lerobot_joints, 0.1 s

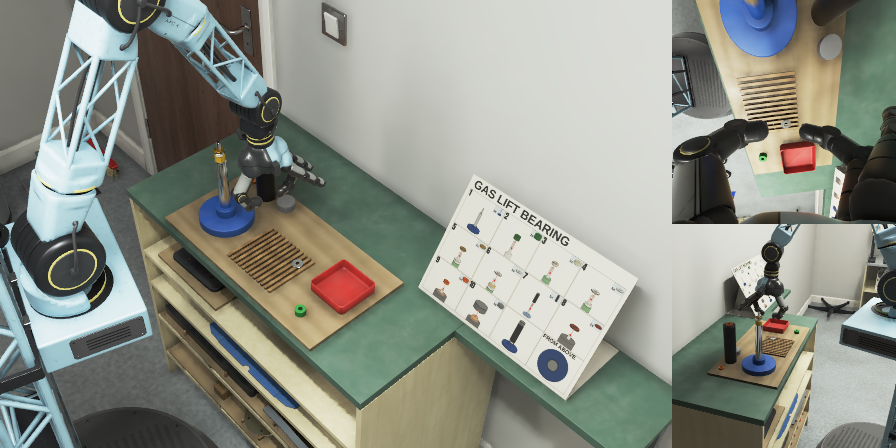R joints -9 20 10 129 -9 28 20, 536 152 973, 6 1 -100, 99 10 6, 37, tips 0 -31 158, 30 124 157, 0 29 160, -30 122 160. Torso joints 528. Camera 26 -1191 2269, 33 64 -69, 89 -45 0
{"j1.pos": -9.0, "j2.pos": 20.1, "j3.pos": 10.1, "j4.pos": 129.4, "j5.pos": -8.6, "j6.pos": 27.7, "j7.pos": 20.0, "grip.pos": 24, "thumb_x.pos": 0.0, "thumb_y.pos": -31.3, "thumb_z.pos": 157.7, "index_x.pos": 30.3, "index_y.pos": 123.9, "index_z.pos": 157.3, "middle_x.pos": 0.0, "middle_y.pos": 29.2, "middle_z.pos": 159.8, "ring_x.pos": -30.3, "ring_y.pos": 121.5, "ring_z.pos": 159.9, "t1.pos": 527.6}

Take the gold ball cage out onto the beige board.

{"j1.pos": -13.0, "j2.pos": 16.9, "j3.pos": 10.7, "j4.pos": 127.5, "j5.pos": -6.4, "j6.pos": 34.2, "j7.pos": 26.3, "grip.pos": 24, "thumb_x.pos": 0.0, "thumb_y.pos": -31.6, "thumb_z.pos": 157.9, "index_x.pos": 30.3, "index_y.pos": 124.4, "index_z.pos": 156.6, "middle_x.pos": 0.0, "middle_y.pos": 29.3, "middle_z.pos": 159.7, "ring_x.pos": -30.3, "ring_y.pos": 124.7, "ring_z.pos": 156.6, "t1.pos": 527.5}
